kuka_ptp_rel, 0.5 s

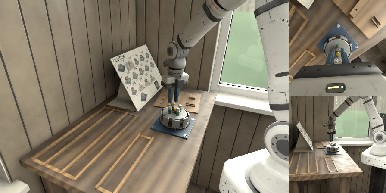R joints 78 20 114 0 45 6, 154 -455 119, 0 -1 -100, -99 -11 0, 20. Torso joints 504. Base. Camera 540 220 507, -31 -84 -44, -94 34 1

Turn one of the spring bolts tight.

PTP_REL {A1 0.23, A2 1.51, A3 0.30, A4 0.00, A5 -1.81, A6 0.26}
